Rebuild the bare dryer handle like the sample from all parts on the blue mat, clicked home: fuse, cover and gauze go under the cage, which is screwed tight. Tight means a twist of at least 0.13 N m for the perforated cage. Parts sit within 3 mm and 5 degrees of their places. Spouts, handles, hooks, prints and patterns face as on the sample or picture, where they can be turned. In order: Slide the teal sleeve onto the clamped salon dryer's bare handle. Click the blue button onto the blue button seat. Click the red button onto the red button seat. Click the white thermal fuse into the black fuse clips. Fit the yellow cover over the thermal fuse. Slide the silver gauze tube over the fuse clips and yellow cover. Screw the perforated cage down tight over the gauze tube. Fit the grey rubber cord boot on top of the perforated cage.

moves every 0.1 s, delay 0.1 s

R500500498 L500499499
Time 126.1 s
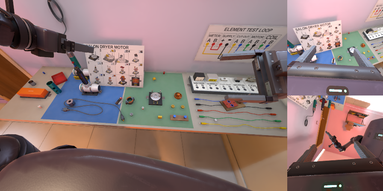C554 R554551303403519515492534406110e629568218 L443549338533560573591501458110e372540242

B502504503
B507515509
L497501500 B513529517
R493499503 B518541524
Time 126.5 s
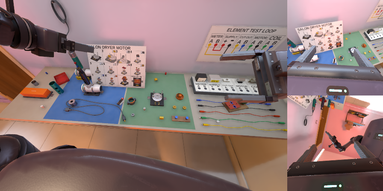C553 R554551304403518515492534406110e628568218 L443548339532560573591502458110e371540244

B522548529
B523551531
B521549530
B518542526
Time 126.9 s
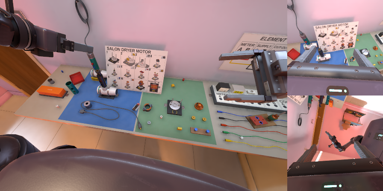C554 R554551303403519515492534406110e632568214 L443549338533560573591501458110e375539240

B514530519
B508517511
hold
hold
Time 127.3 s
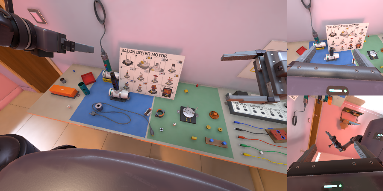C554 R555550302403519515492534406110e631568216 L444549337533560573591501458110e374539241

hold
hold
hold
L496501501
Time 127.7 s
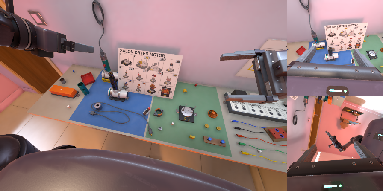C554 R554551303403519515492534406110e628568219 L443549338533560573591502458110e371540242

hold
hold
hold
hold
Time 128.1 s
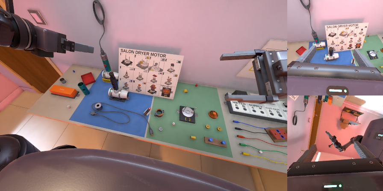C554 R554550303403519515492534406110e629568218 L443549338533560573591501458110e372539241

R500498499 L500498499
R499492499e500491500 L499493499e500493502
R499484499e500483500 L499485499e500483501
R500478498e500477500 L499477499e500478502
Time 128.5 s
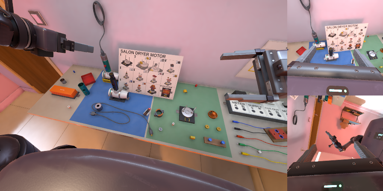C554 R554550303403519515492534406110e629569218 L443549338533560573591501458110e371541242

R500474497e501475501 L500473498e500478505
R500473498e501476501 L500473498e500478506
R500477499e501478501 L500477499e500480504
R500482499e500481500 L500482499e500482502
